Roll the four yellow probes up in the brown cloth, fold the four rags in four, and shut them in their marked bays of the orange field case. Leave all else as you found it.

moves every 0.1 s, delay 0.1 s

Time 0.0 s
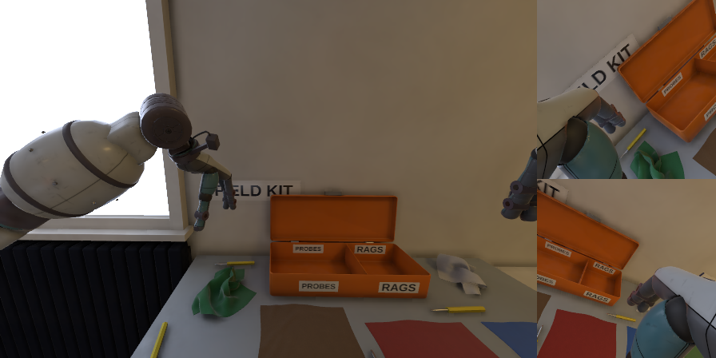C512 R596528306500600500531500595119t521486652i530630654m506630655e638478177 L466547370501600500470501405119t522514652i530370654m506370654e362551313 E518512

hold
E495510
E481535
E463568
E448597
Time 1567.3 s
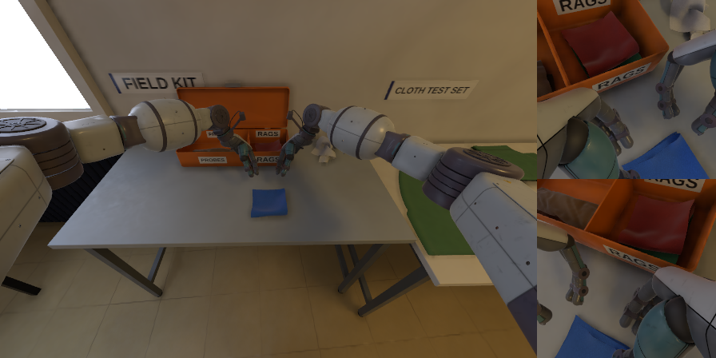C545 R512635396467566432478564573032t522532653i530584654m506584654e602572319 L482635395537569437479440423032t521468653i530415655m506416655e390555320 E500545

R497497487505495497500t500498500i500502500m500502500 L484483480518500500500t500502500m500498500
R497497486505495496500 L482483478519500500500t500502500i500499500
R496496487506495496500t500498500i500502500m500502500e509491498 L482483478519500500500i500498500m500498500
R496496487506495497500 L483484478519500500500t500502500i500498500m500498500
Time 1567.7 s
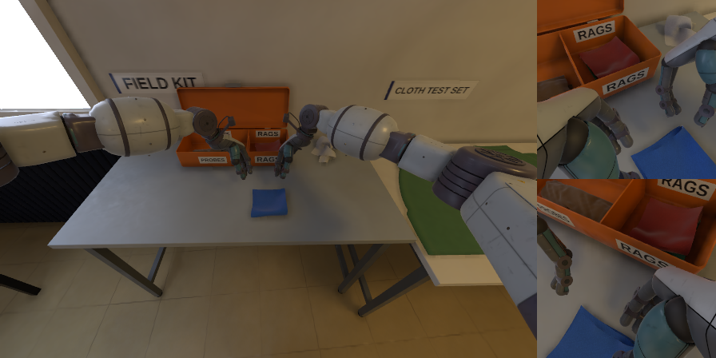C545 R511634391474572436476560577036t521530653i530586654m506586655e605570318 L475628388536583457480462410036t521470653i530414655m506414655e373547310 E500545

R496496487506495497500t500498500i500502500m500502500 L485486477519500500500
R497497486505495497500 L489492473518501501500t500502500i500499500m500499500
R496497486505495497500t500498501i500502500m500502500 L493499468518502502500i500499500m500499500
R496497487506495497500t500498501m500502500 L498504465518504504500i500499500e477505473
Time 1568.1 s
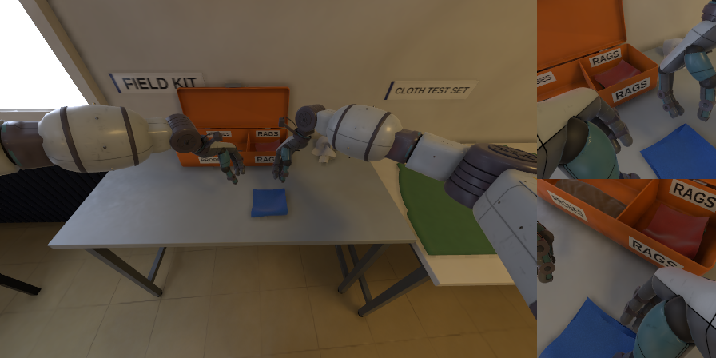C545 R510633386483579441473554580040t521528653i530589654m506589655e610567316 L469624378534593484479490403040t521472653i530412655m506412655e355543293 E500545

R496497487506495496500t500498500i500502500 L500508463518504505500i500499500m500499500e480511475
R497496487506495496500t500498500m500502500 L501509463518504505500
R497497486505495496500t500499500m500501500 L500510463518504504500t501502501i500499500m500499500
R496496487505494497500t500498500i500502500m500502500 L500509464518503504500
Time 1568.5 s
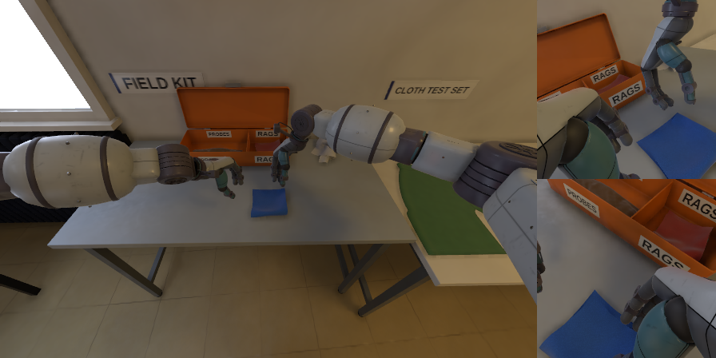C545 R509632381490584447470548582044t521526653i530590654m506591655e612565315 L469627365528596503474511404041t521473653i530411655m506411655e349547285 E500545

R496497486505494497500m500501500e504492499 L500509463518503505500t500501500i500499500m500499500
R496499485506495496500t501497500i500502500m500502500 L500510463518503505500
R496499485506496496500t501499500 L500511464518504505500t500501500i500499500e491523476
R494502484506496496500t500498500i499502500m500503500 L501513463518503504500t500501500e492525477
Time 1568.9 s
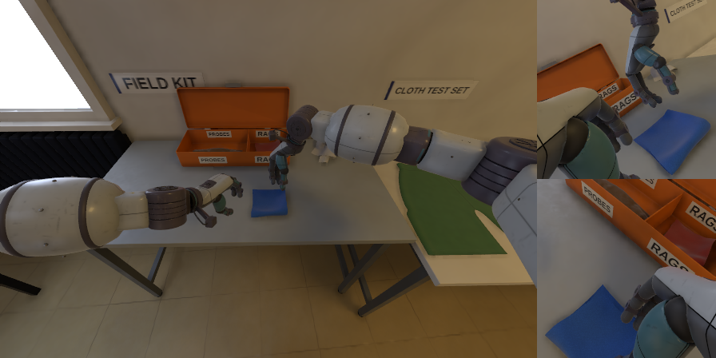C545 R508632375499589455466543584049t521523653i530593655m506593655e615562315 L469631349522593529467535412044t521474653i530410655m505410655e342560272 E500545

R493503484505496496500t500499500m500501500 L502514462519503503500e494527477
R492505482505496496500t500497500i500503500m500502500 L504517461518501499500e496531477
R492506482505496497500t500498500i500501500m500501500 L506519462516500496500
R492506482505497497500t500497500i500503500m500503500 L508521462515500494500
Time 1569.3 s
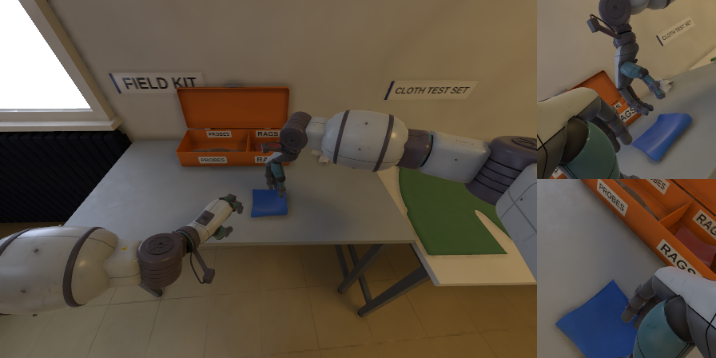C545 R506633369506592461464538585053t521521653i530595655m506595655e615561314 L470635336523584549465554423045t521475653i530409655m505409655e341568265 E500545

R493507483505497496500t500499500i500501500m500501500 L509523463515500494500t500501500i500499500m500498500
R493508484505497496500t500497500i500502500m500502500 L510525466516498493500t500502500i500497500m500497500e510540489
R494510486504497497500t500498500 L511526471517496493500t500501500i500499500m500499500e517544495
R496514490502498498500 L514527476518495493500t500504500i500496500m500497500e523549499
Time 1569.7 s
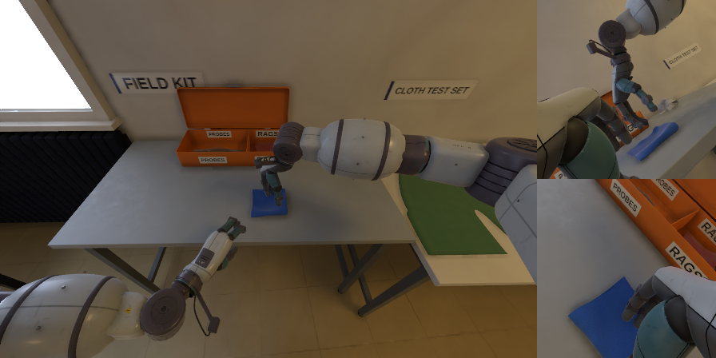C545 R503637362512594469462533586058t521519653i530597654m505597655e615563315 L475644320529567568473574439049t521476653i530407655m505407655e344587258 E500545

R498516495501499499500i500501500 L515528482517494494500t500501500i500499500m500499500e528550501
R500517497 L516529489515495494500t500504500i500496500m500496500e529547504
R500514499 L515526495513496495500t500501500i500499500m500499500e528540505
R500511500 L513521499510498497500t500504500i500497500m500496500
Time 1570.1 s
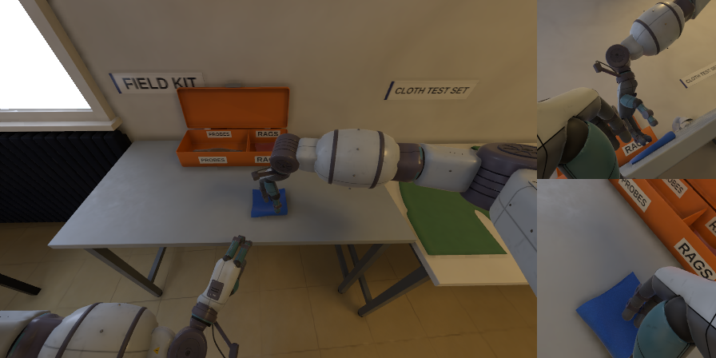C545 R502642360513595470462533586059t521518653i530598654m505598655e614565315 L481652315530550581483587453054t521479653i530404655m505404655e352601258 E500545

R500507501 L509514502506499498500t500507500i500494500m500494500
L504508502503500499500t500509500i500491500m500491500
L501503501
R500500499
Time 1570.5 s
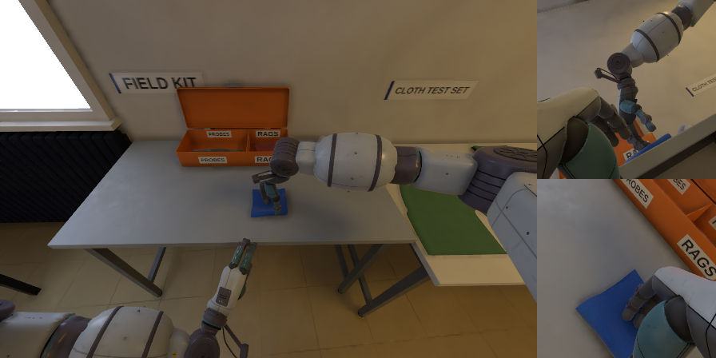C545 R502645361513594470462533586059t521518653i530598654m505598655e613566314 L484657316531542585486591461069t521487653i530397655m505397655e359609259 E500545

hold
hold
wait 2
R500501500
R500503500
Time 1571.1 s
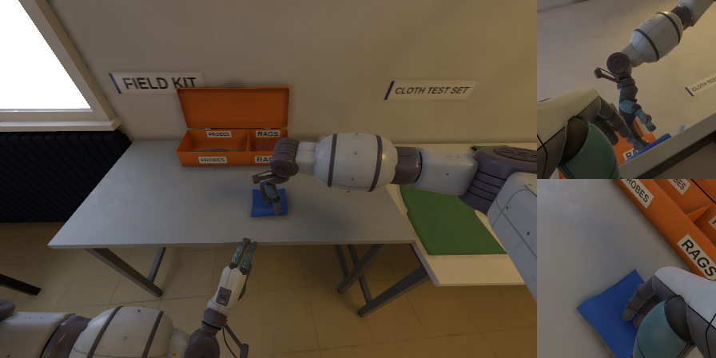C545 R502645360513594470462533586059t521518653i530598654m505598655e614567314 L484657316531542585486591460073t521488653i530395655m505395655e359610259 E500545

R500503500
R500503500
R500503500
R500503500
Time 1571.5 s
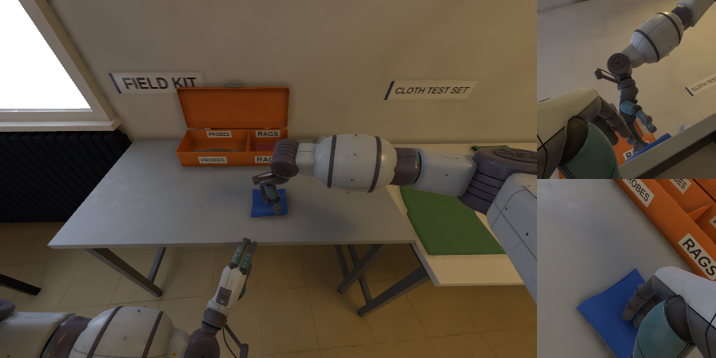C545 R502646361513594470462533586059t521518653i530598654m505598655e613567314 L484657316531542585486591460073t521488653i530395655m505395655e359609259 E500545

R500503500
R500503500
R500503500
R500502500
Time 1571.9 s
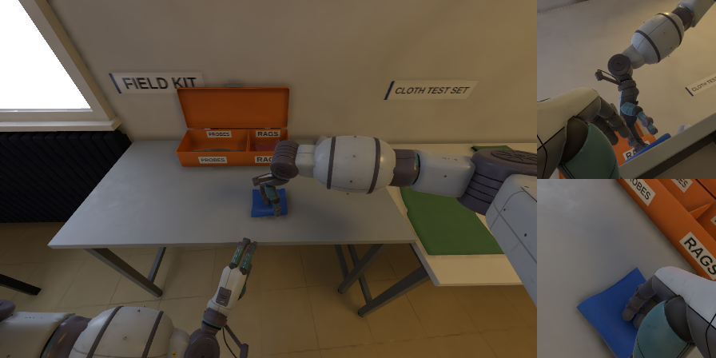C545 R502647361513595470462533586059t521518653i530598654m505598655e613568314 L484657316531542585486591460073t521488653i530395655m505395655e359609259 E500545

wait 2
R500502499m501501500
R500502497
R500502493
R500502490m500501500
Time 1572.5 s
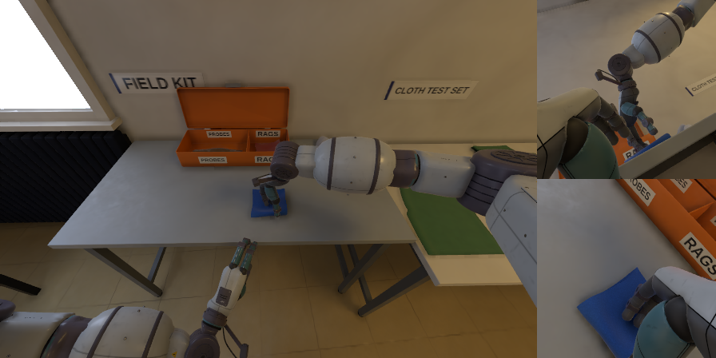C545 R502647360513595471462532587059t521518653i530597654m506598654e613568314 L484657316531542585486591460073t521488653i530395655m505395655e359610259 E500545

R500503487i500501501m500501500
R500503484
R500503482
R500503482499501499500m499501500
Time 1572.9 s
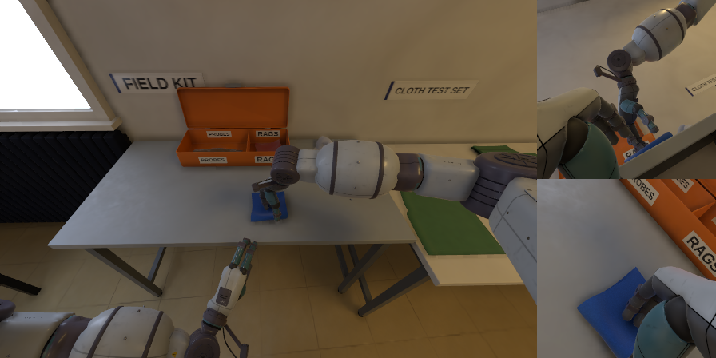C545 R502647355513595471462532587059t521518653i530597655m506598654e615569313 L484657316531542585486591460073t521488653i530395655m505395655e359610259 E500545

R500503481i501502500
R500503481
R500503482
R500503482
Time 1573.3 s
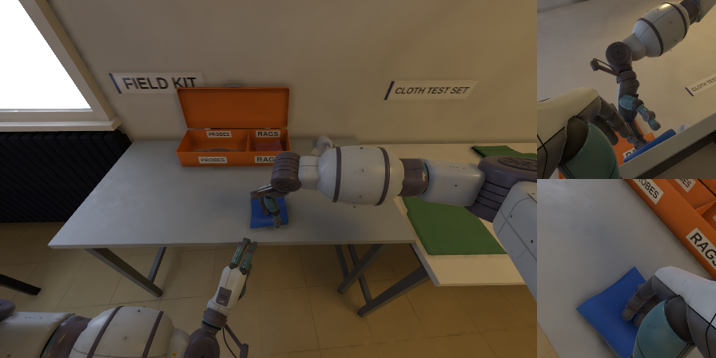C545 R502647348513595471462531587060t521518653i530598655m505599654e617570311 L484657316531542585486591460073t521488653i530395655m505395655e359609259 E500545

R500503482i500501500m500499500
R500503481
R500503481499501500500
R500503481m501499500
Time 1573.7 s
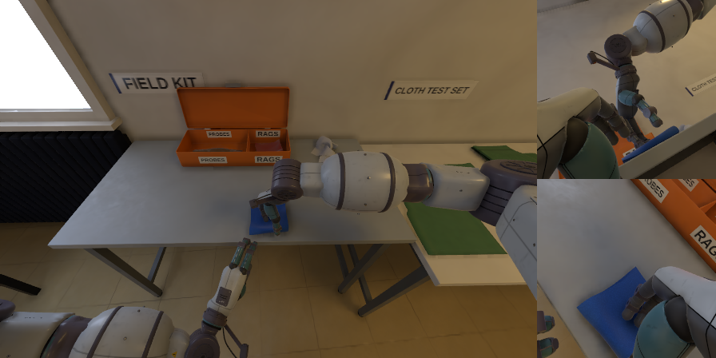C545 R502647341513595471463531587060t521518653i530598655m505598654e618571310 L484657316531542585486591460073t521488653i530395655m505395655e359609259 E500545

R500503482
R500503482498500499500
R500502482i500500499
R500503481
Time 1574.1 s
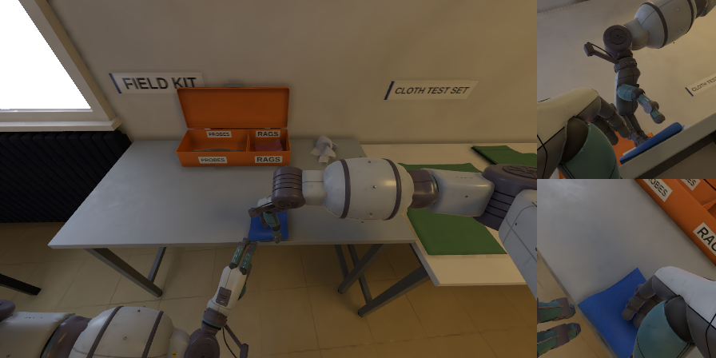C545 R502647335512595471463531588059t521518653i530598655m506598654e619573308 L484657316531542585486591460073t521488653i530395655m505395655e359610259 E500545

R500503483
R500502485
R500502488499501499500i500501501m499501501
R500502491
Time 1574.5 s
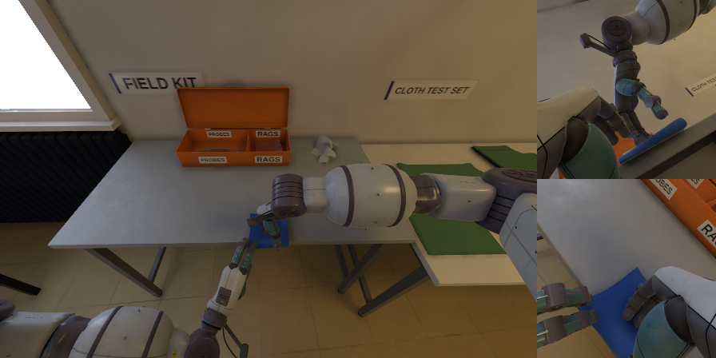C545 R502647328512595471464532588059t521518653i530598654m506597654e620575307 L484657316531542585486591460073t521488653i530395655m505395655e359609259 E500545

R500503494
Rm500501500
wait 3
R501503497
R501503496
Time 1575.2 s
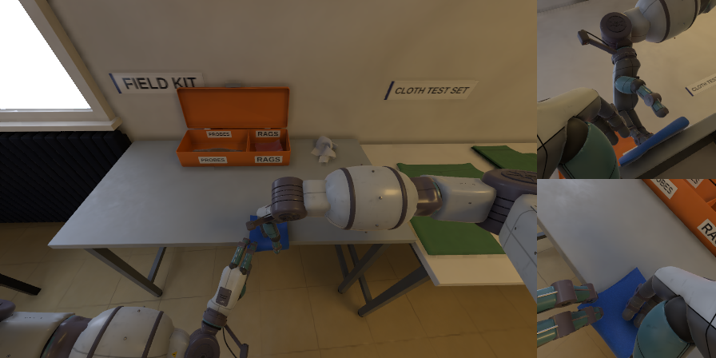C545 R501647327512595471464531588059t521518653i530598654m505598654e620575307 L484657316531542585486591460073t521488653i530395655m505395655e359610259 E500545

R500502496
R500502496m501501500
hold
Ri501500501
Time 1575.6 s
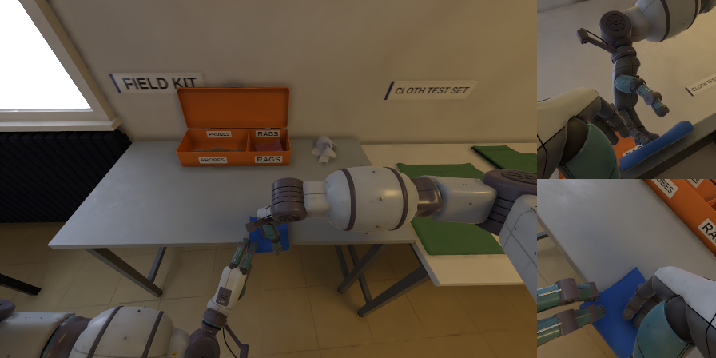C545 R501647325512595471464532588059t521518653i530598654m506598654e620575307 L484657316531542585486591460073t521488653i530395655m505395655e359610259 E500545

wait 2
Ri500501500
R500499500500500500500i500501500m499500500
R501496500
R503490501501499500500t500502500i500498500m500497500
